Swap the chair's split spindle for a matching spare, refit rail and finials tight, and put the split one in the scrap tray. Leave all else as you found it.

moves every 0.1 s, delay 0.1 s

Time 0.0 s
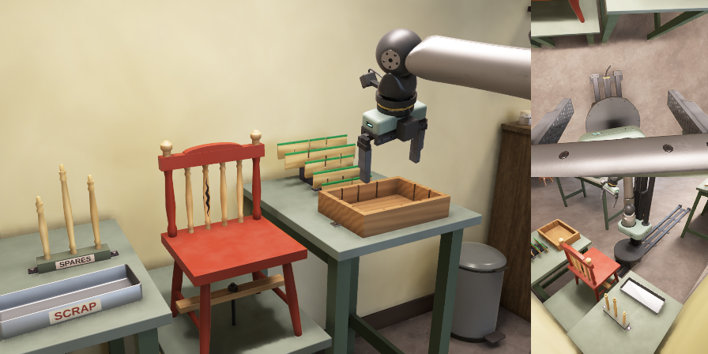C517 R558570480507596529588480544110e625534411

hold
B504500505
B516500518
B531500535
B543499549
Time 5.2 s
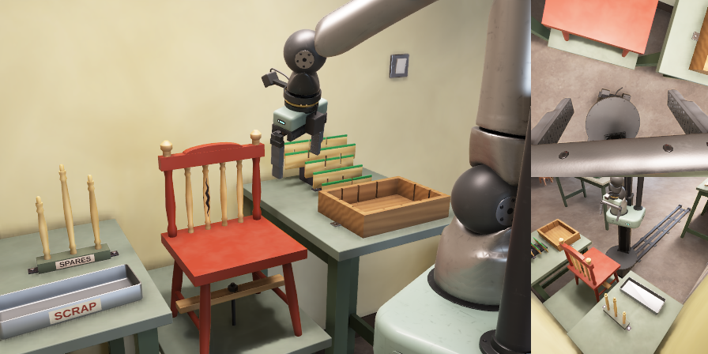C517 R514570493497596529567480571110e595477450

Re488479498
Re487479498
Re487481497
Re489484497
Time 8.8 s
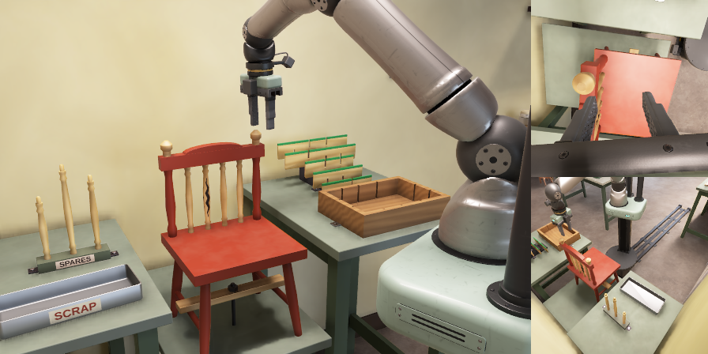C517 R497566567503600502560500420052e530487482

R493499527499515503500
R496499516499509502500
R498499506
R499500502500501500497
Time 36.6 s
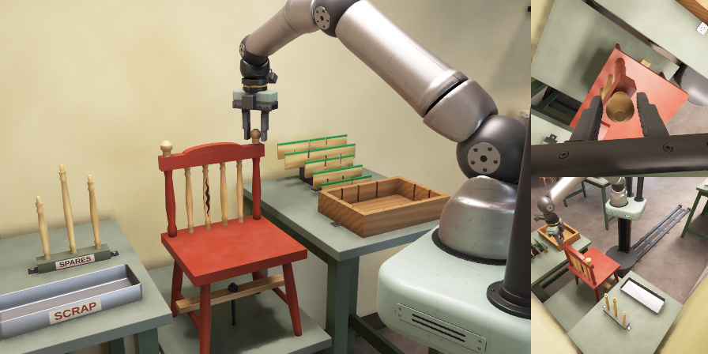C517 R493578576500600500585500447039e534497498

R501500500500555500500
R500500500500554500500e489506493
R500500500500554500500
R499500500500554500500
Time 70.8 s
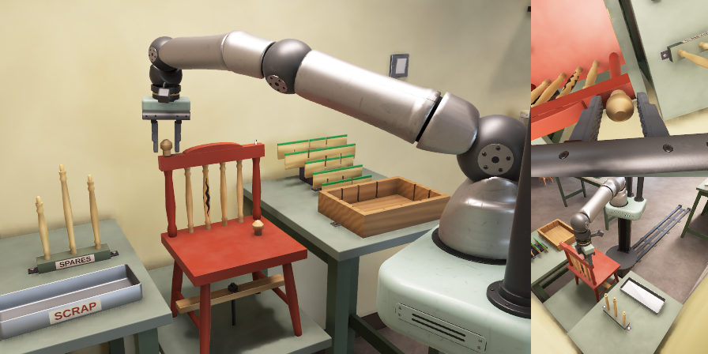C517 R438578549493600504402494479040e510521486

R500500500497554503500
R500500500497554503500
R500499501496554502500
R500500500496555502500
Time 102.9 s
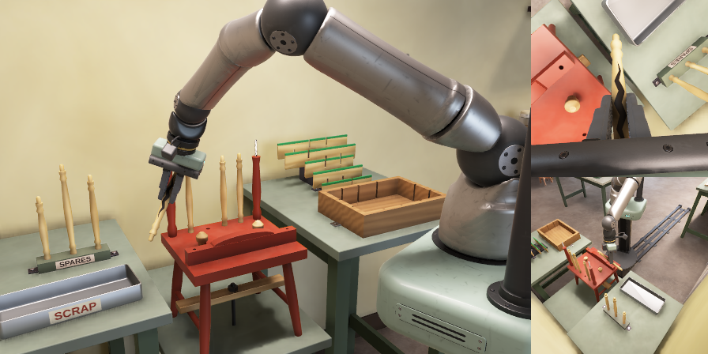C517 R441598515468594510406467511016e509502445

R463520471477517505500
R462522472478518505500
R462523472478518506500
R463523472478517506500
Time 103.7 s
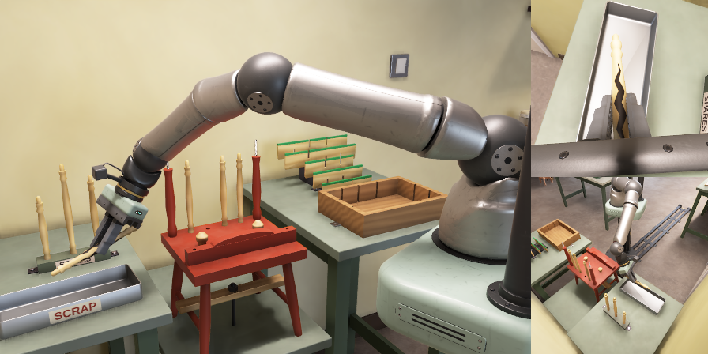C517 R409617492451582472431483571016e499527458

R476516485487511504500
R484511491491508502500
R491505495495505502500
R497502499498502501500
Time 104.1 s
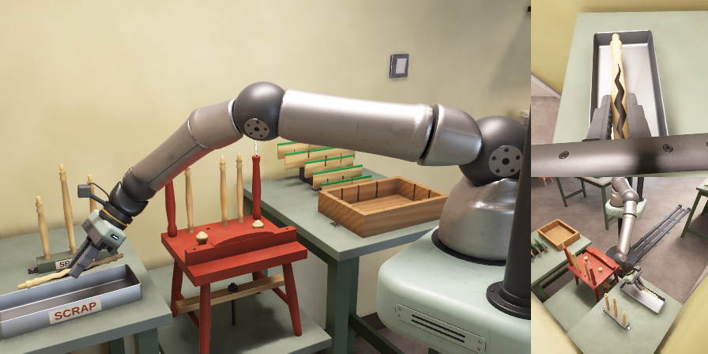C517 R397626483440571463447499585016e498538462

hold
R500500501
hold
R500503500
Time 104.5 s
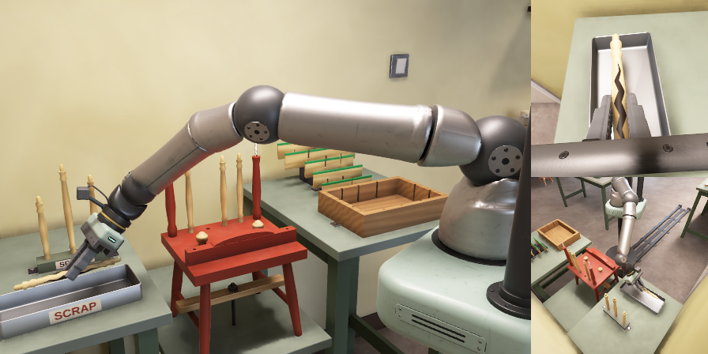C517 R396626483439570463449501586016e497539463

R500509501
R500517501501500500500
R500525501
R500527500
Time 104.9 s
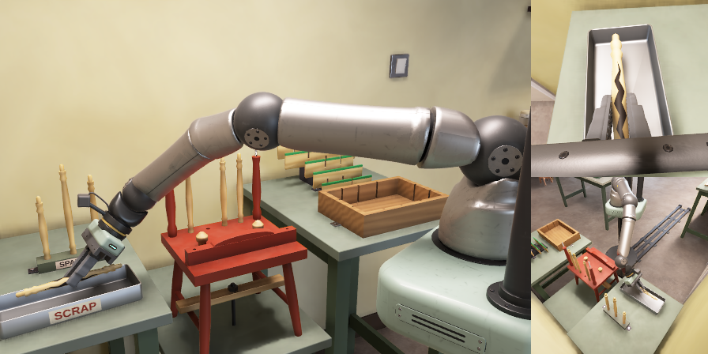C517 R396632483439570464449500586016e497542463

R500526500
R500519500
R500511500
R500505500
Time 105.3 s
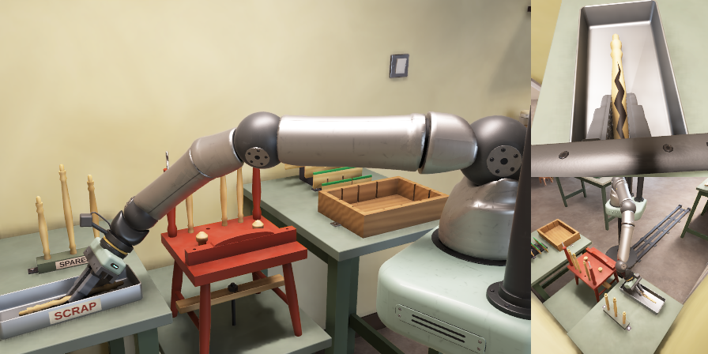C517 R396642483439570464449500586016e497551465

R500502500500500500515
R500501500
hold
hold
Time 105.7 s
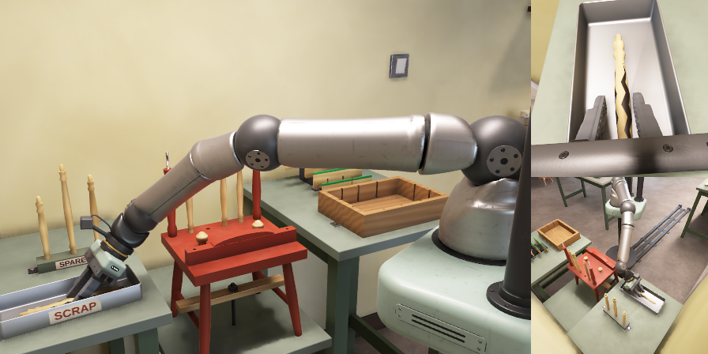C517 R396642483439570464449500586031e497552466

hold
hold
hold
hold
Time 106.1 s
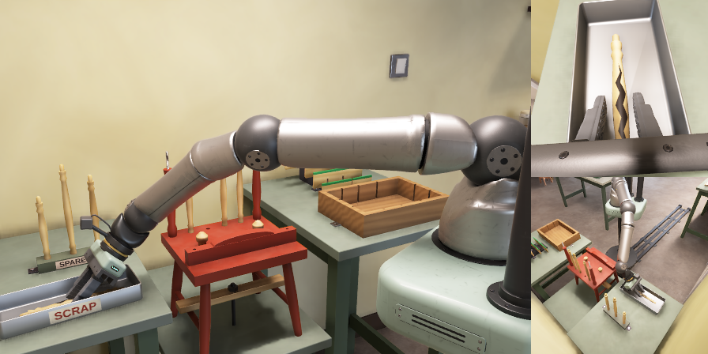C517 R396642483439570464449500586031e497552466

hold
hold
R500494500501499500500e499496495
R500485500503497500500
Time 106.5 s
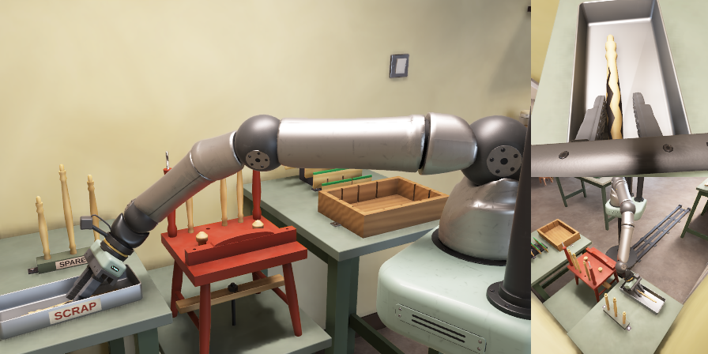C517 R396642483439570464449500586031e497552466

R500472500506495501500
R501463503509493501500
R502461508515488500500
R504465515520484500500
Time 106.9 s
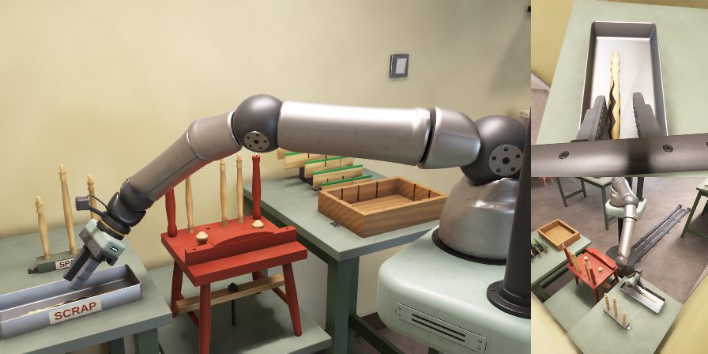C517 R396629484441574466441489580031e497543462

R505478520522482501500
R504490524523481501500e499499498
R504496525523481501500e498504496
R504497524523481501503e499501497
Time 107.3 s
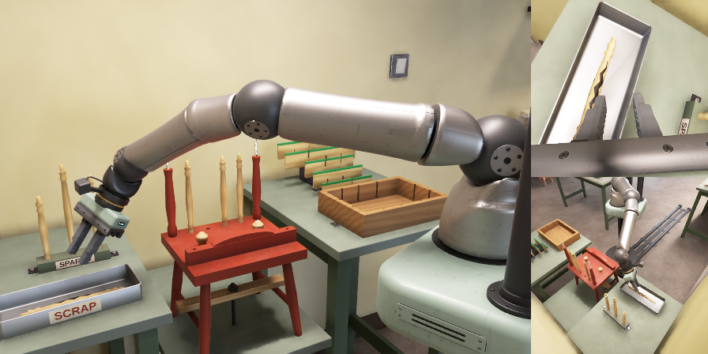C517 R398621493449583478422466552031e497536460

R504497523523481501500e500499497
R503498524523481501500
R503498523523481501500
R503497523524481501500
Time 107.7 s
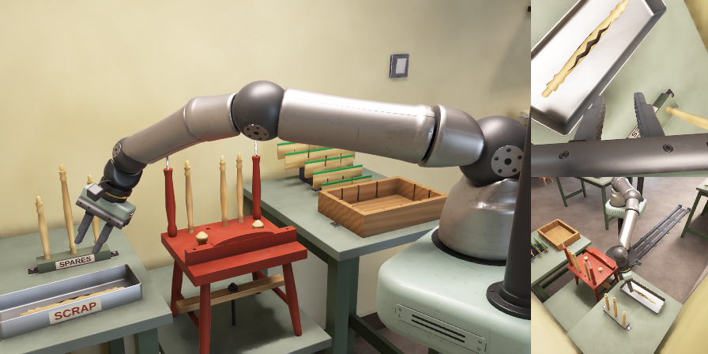C517 R400619504452588494413453512034e497537458

R503496523524481501500
R503496522523481501500
R503496522523481502500
R503496523523481502500
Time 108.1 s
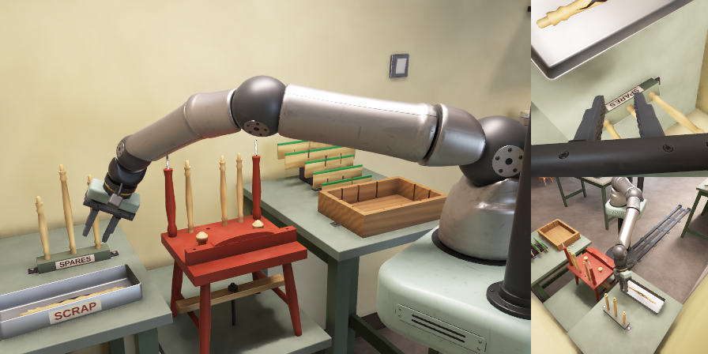C517 R401618514450586511416455470034e497534456

R502495523523482501500e501495497
R502495524524482501503
R502495523524481501500
R503494525523481501500
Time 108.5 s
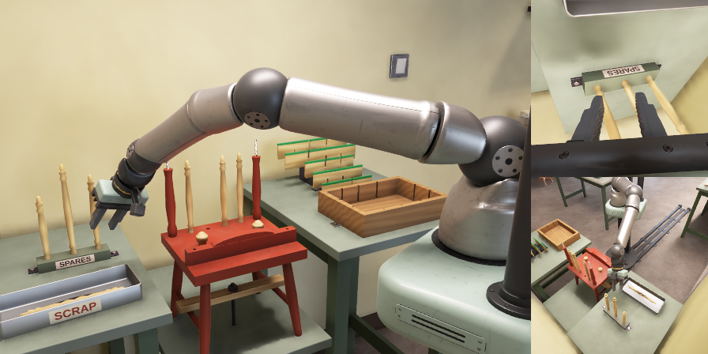C517 R402616524444578526431472434037e498531456

R502495523521483501500
R501495520519485501500
R501496515514488500500e508490525
R501497511509492500500e506494518
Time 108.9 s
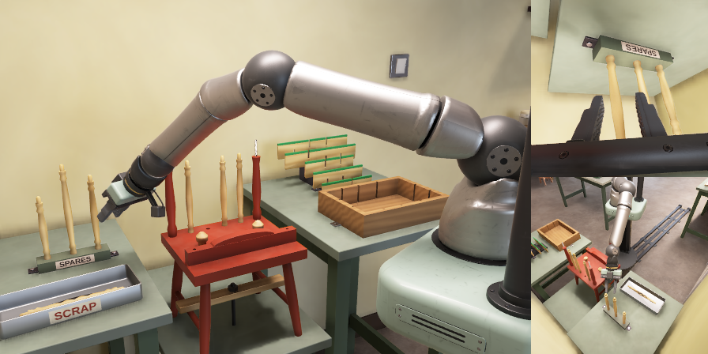C517 R403613534436569533450495414037e501525466

R500499505505496500500
R501500502502498500500
hold
hold
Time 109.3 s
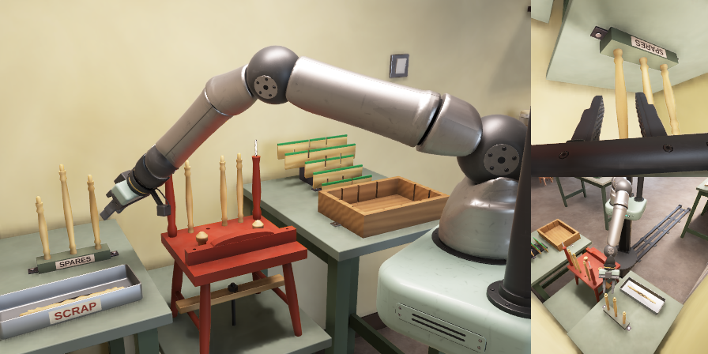C517 R404613536434567534455500411037e503523471

R496502501
R490504504
R483507509
R478508511
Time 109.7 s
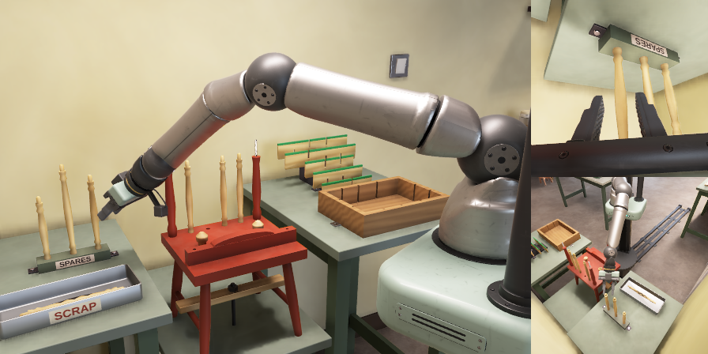C517 R401614537434567534455500411037e502526471

R478509510
R481507509
R486505506
R490504504
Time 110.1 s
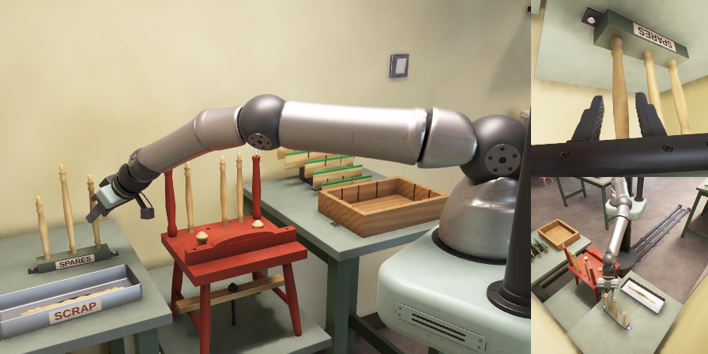C517 R392618542434567534455500411037e499544472

R495502503
R498501501
hold
hold
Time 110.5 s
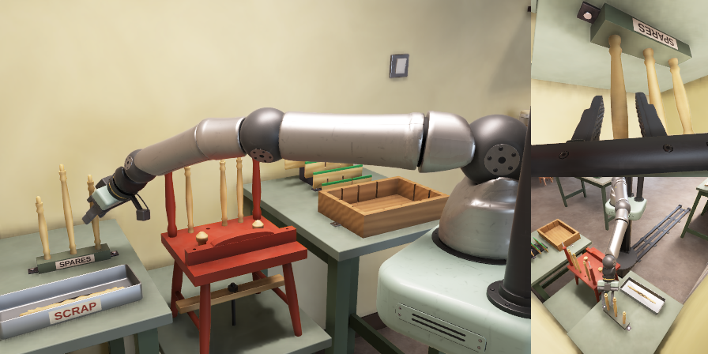C517 R390618542434567534455500411037e499550474

R500501501500500500464
hold
R500500500
hold
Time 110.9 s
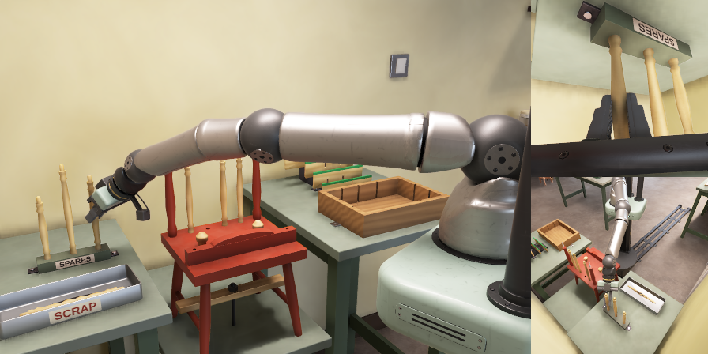C517 R390619543434567534455500411016e500551474

hold
hold
R500494500
R500486500
R501479499
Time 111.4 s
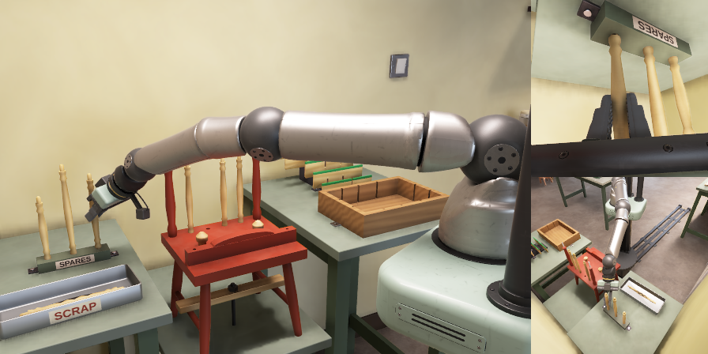C517 R390617543434567534455500411016e499550473

R505475498500501500500
R517475493500503500500
R530477486500505500500e505440474
R540480480500506500500e513433478
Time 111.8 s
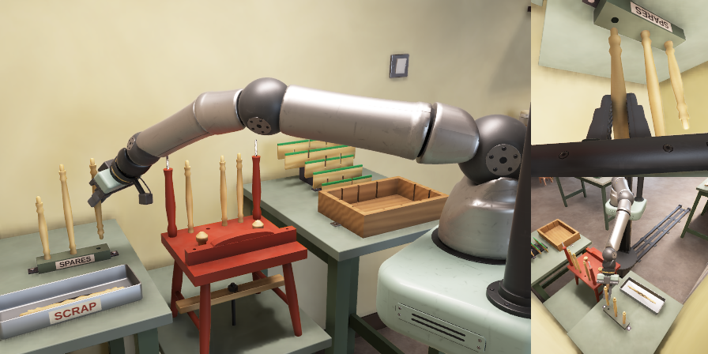C517 R395606540434566536452500412016e499537469

R544484478500506500500e521433492
R540487481500505499500
R532492485499504498500
R527494487500504499500
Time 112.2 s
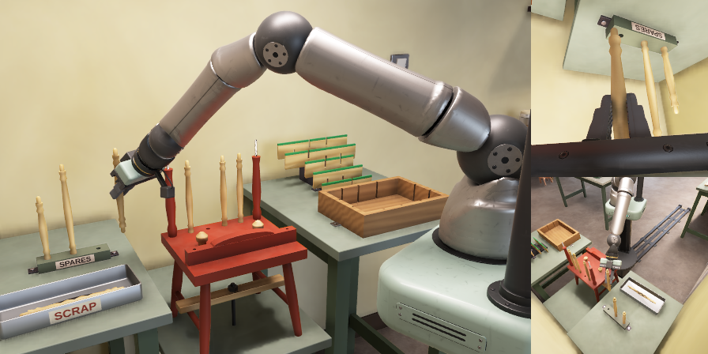C517 R412599531438567541445500416016e507510463

R528492490500504500500
R538489493500506500500
R548489497500509500500
R552490503500510500500
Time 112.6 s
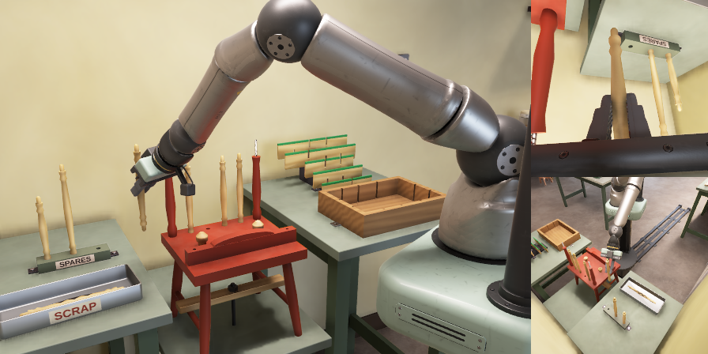C517 R427595527441567545439500421016e508503446

R553495513500511500500e508491480
R551499522500511500500e505495490
R549500526500511499500e501499496
R547502529500511499500e498502502
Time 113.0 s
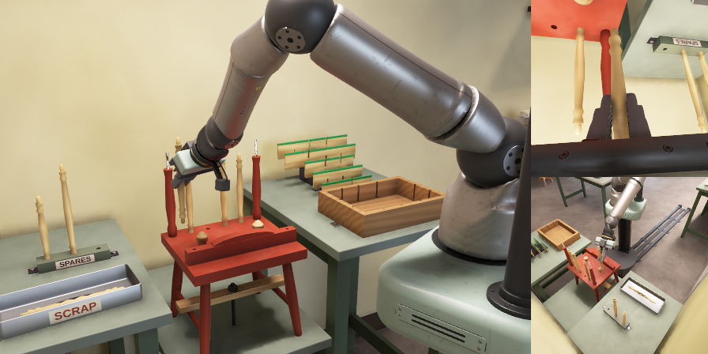C517 R450593533449567554427500432016e511500436

R541506533500510500500e495506510
R521512541500507500500e490513525
R501518545501505500500e487520536
R489521542e487523538
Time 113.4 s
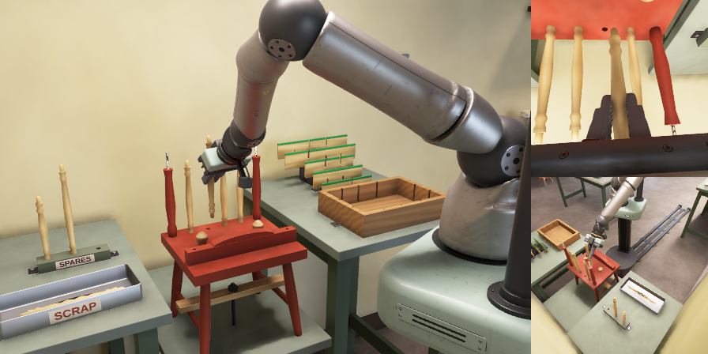C517 R464597549457567560419500442016e508502441

R485520534e489523533
R489518520e492520520
R495515507e494515506
R498507500e496508500
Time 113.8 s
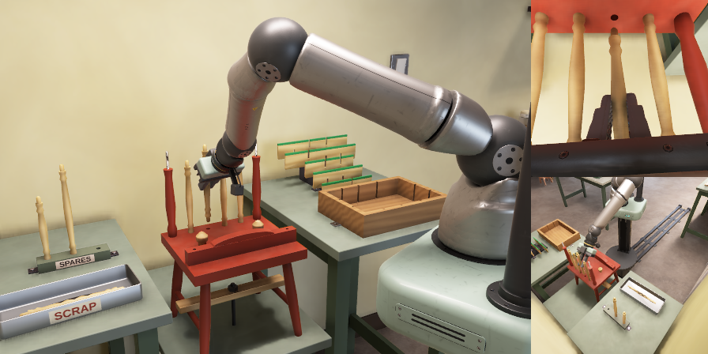C517 R459605562458567561418500443016e504512455

Re499502499
hold
hold
hold
hold
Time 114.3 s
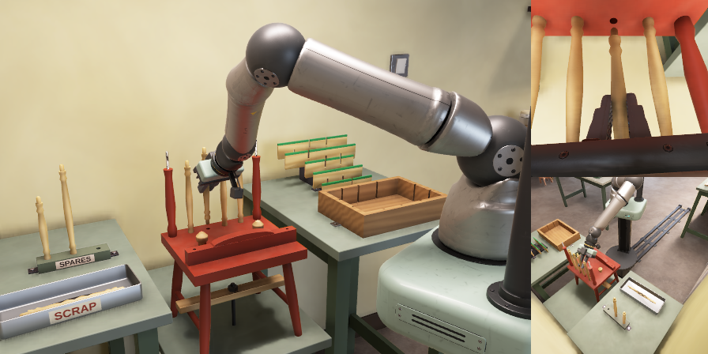C517 R459606561457566561418500443016e503514455

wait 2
R500503500499500500500
R500507500
R500509500
R500510500
R500510500
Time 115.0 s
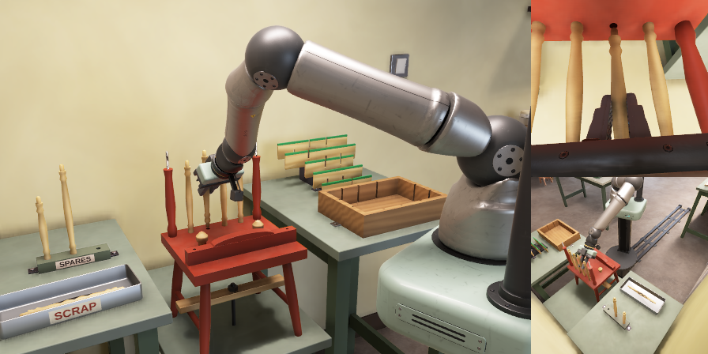C517 R459609561457567561418500443016e503516455

R500510500
R500510500
R499511500
R499511500
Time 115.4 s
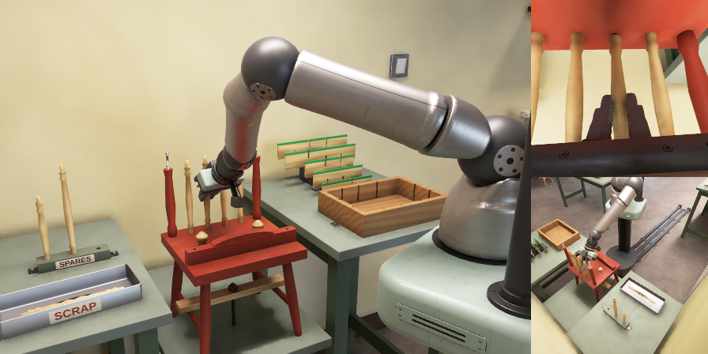C517 R459613561457567561418500443016e501520455

R500511500
R499512500
hold
R499509500
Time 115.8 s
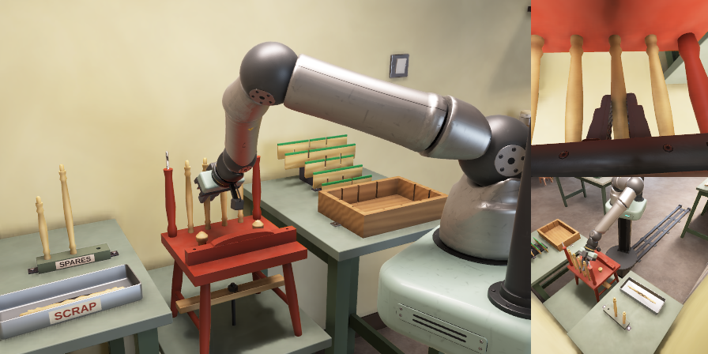C517 R459614561457567561418500443016e500521455

R499505500
R499501500
R499498500
hold
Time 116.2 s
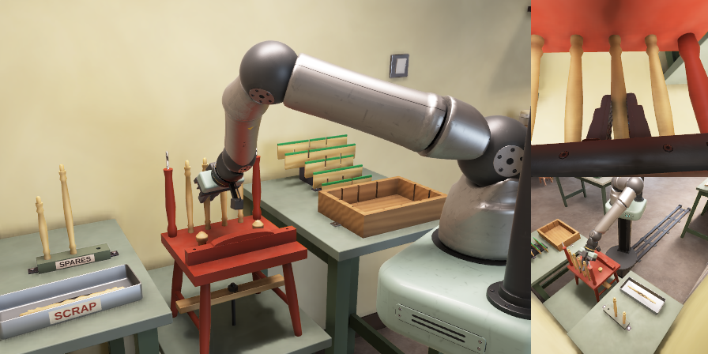C517 R459614561458567561418500443016e501521454

R500497500
hold
hold
R500503500
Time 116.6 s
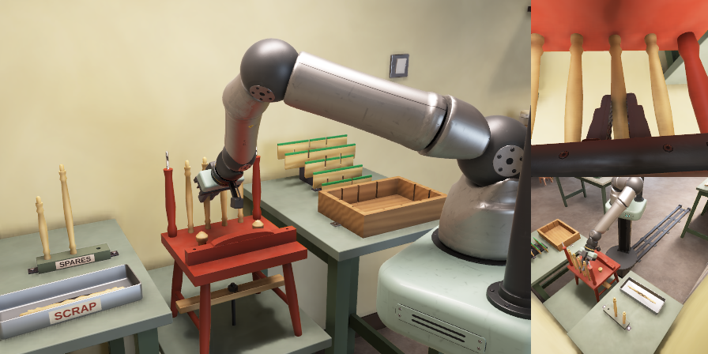C517 R459613561458567561418500443016e501520455

R500506500
R500510500
R500512500
R499516500
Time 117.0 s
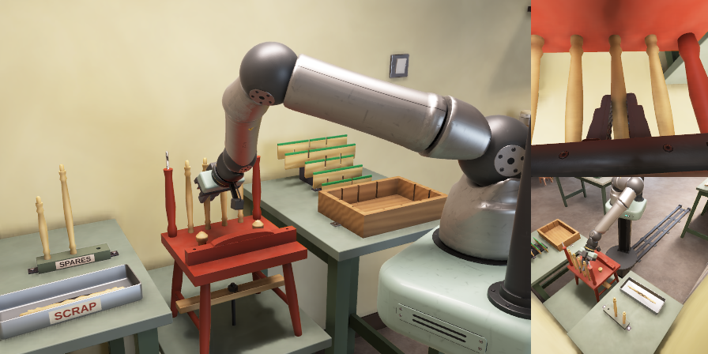C517 R459614561457567561418500443016e500521454

R499519500
R499520500
hold
R499517500
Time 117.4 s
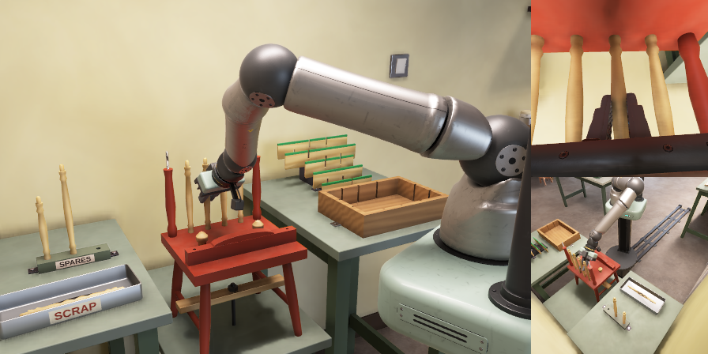C517 R459614561457566561418500443016e500522454

R499514500
R499509501
R499504501
R500500500
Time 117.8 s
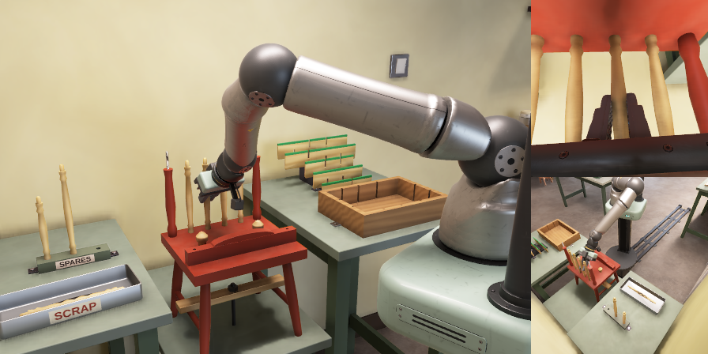C517 R459614561457567561418500443016e500522454

R500498500
R500497500
hold
hold
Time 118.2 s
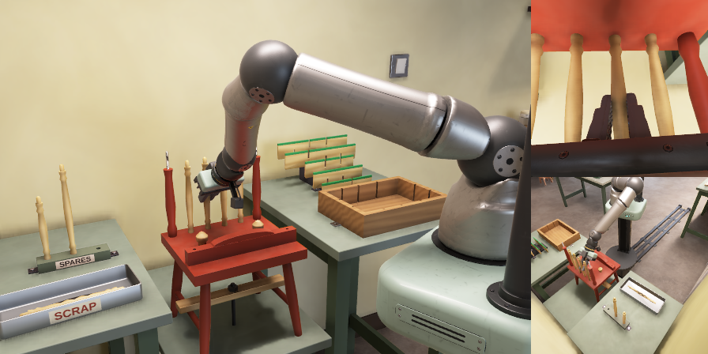C517 R459613561458567561418500443016e501520454

hold
R500496500
R500493500
R500491500
R500491500
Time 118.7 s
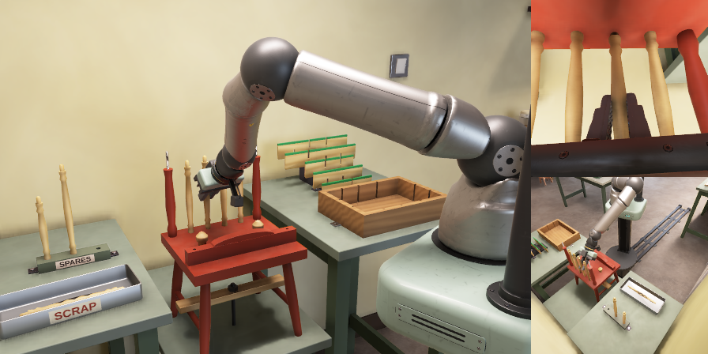C517 R459612561458567561418500443016e501519455

R500491500
R500494499
hold
hold
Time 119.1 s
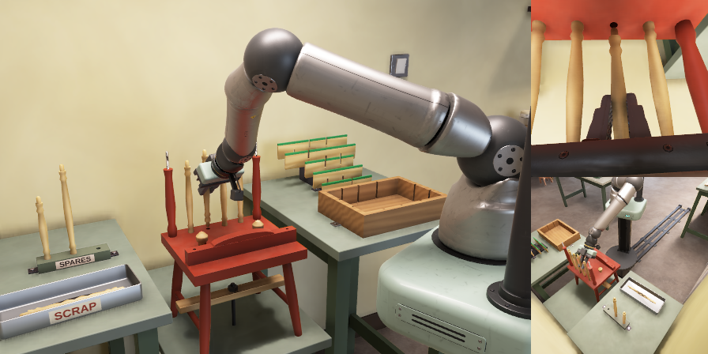C517 R459608561457567561418500443016e502516455

R500500500
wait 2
R500503500
R500506500
R500508500
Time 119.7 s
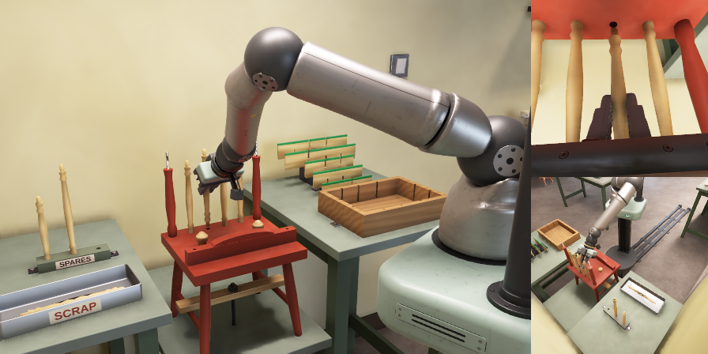C517 R459608561457567561418500443016e502516455

R500509500
R500509500
R500509500
R500510500
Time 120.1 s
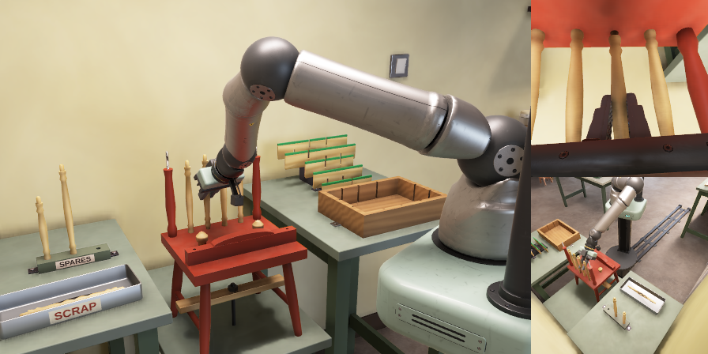C517 R459611561457567561418500443016e501519454

R500511500e497509501
R500510500e498507502
R500512500e498507502
hold
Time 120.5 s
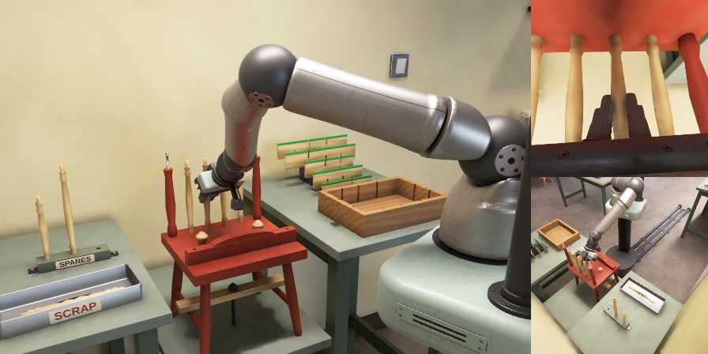C517 R459614561457566561418500443016e500522454

hold
R499510500
R499506500
R500503500
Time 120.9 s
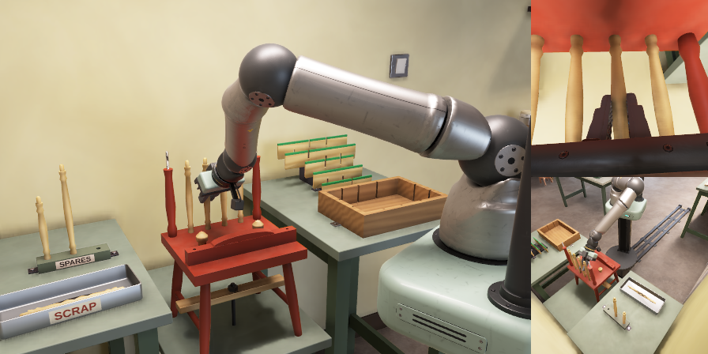C517 R459614561457566561418500443016e500522454

R500500500
R500499500
hold
hold
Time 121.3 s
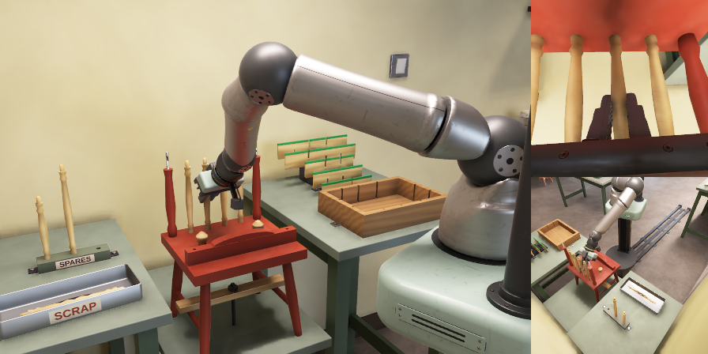C517 R459614561457567561418500443016e500521454

R500499500500500500519
hold
hold
hold
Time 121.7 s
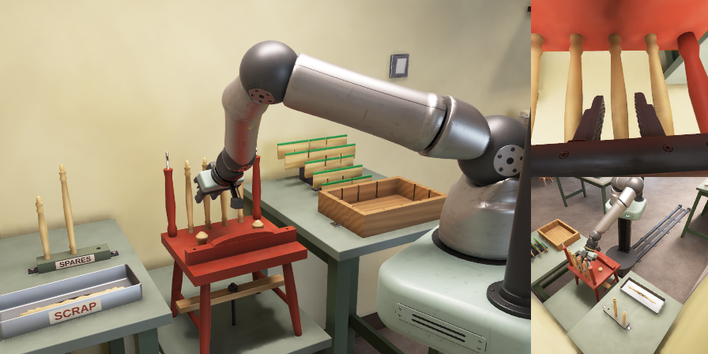C517 R459613561457567561418500443035e501521454

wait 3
R503499494499499500500
R507496486497499501500
R512491475495499501500
R515489466491499502503
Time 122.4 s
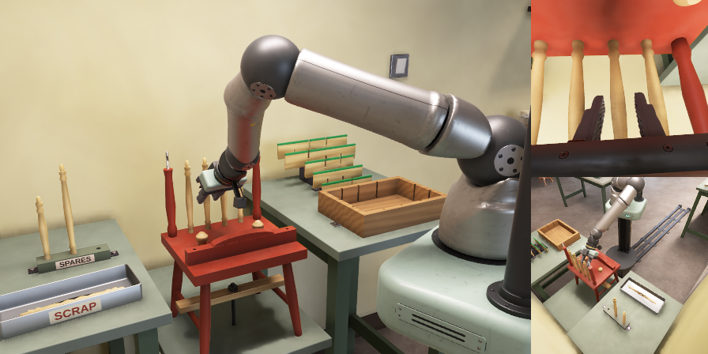C517 R461612557456568558419497442035e501518453

R512494464482501504500
R507500468473505505500
R502502475470507505500
R498502478470507505505
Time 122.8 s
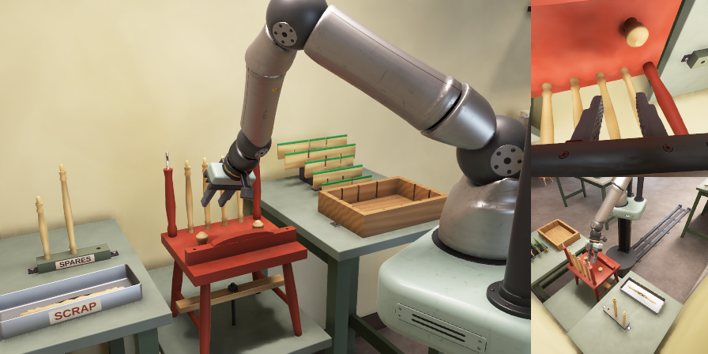C517 R465610542453580538417475450038e511500459

R496502480471508505500
R497503480471511505500
R497504480471514503500
R498504482473516502503e498507508
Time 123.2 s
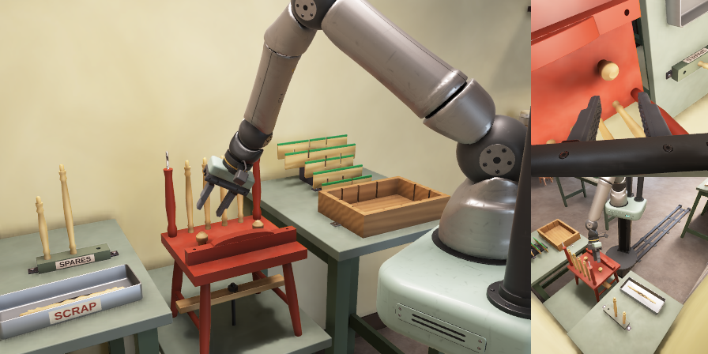C517 R464611533449586508415452479043e522492475

R498503483475518501500
R498503483476519499500
R498503484476520498500
R498502485477521498500
